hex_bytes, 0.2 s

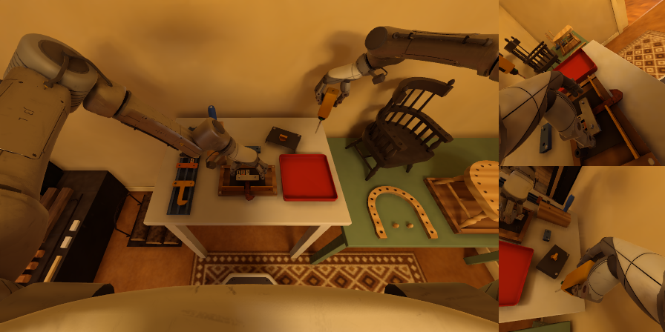R 289 460 609, 2 100 4, -90 0 43, 36, tips 14 23 134, 24 75 135, 7 75 135, -11 75 131. L -8 630 396, 1 100 -1, -100 1 1, 97, tips 10 5 133, 25 -107 135, 7 -108 135, -11 -44 71. Base. Head 0 55. Camera 683, 0 82 57, 100 0 0

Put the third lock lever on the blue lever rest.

80280A7FF800800800CCD8008008008008008008008008008008008007FF7F3885800800800119800800800800800800800800800800800800800800800800800
